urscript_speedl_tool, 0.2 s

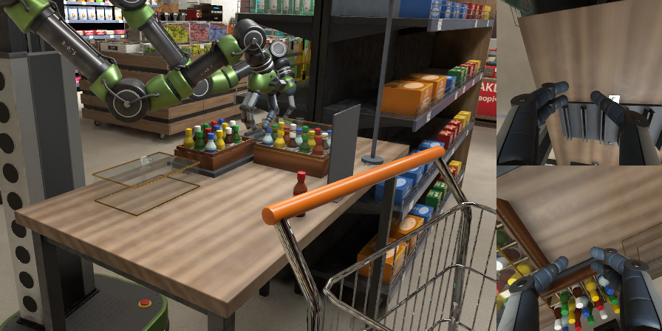R 36 288 1198, -10 99 -11, -77 -15 -62, 32, tips 0 -25 145, 12 24 146, -12 24 146. L 134 371 1726, -12 99 10, 73 16 -66, 32, tips 0 26 145, 12 -24 147, -12 -24 147. Base. Camera 1283, 1 32 95, 100 -3 0

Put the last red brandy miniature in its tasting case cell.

speedl(in_tool([0.221, 0.062, 0.017, -0.02, -0.08, 0.39]), a=5) # right
rq_move(189) # right
set_thumb([0.000, 0.000, 0.000]) # right
set_index([0.000, 0.000, 0.000]) # right
set_middle([0.000, 0.000, 0.000]) # right
speedl(in_tool([0.000, 0.000, 0.000, 0.00, 0.00, 0.00]), a=5) # left
rq_move(189) # left
set_thumb([0.000, 0.000, 0.000]) # left
set_index([0.000, 0.000, 0.000]) # left
set_middle([0.000, 0.000, 0.000]) # left
set_base([0.000, 0.000, 0.00])
